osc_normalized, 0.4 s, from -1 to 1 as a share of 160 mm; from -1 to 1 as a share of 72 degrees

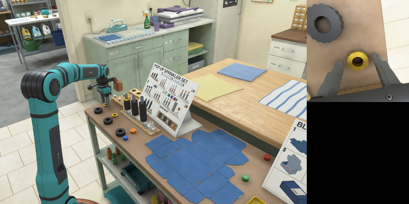R 689 200 25, 0 0 -100, 38 92 0, 55. Base. Camera -327 -784 793, 74 45 -49, 50 -87 -4

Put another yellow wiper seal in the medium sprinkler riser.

[0.000, 0.003, -0.030, 0.000, 0.000, 0.000, 0.01, 0.000, 0.000, 0.000]
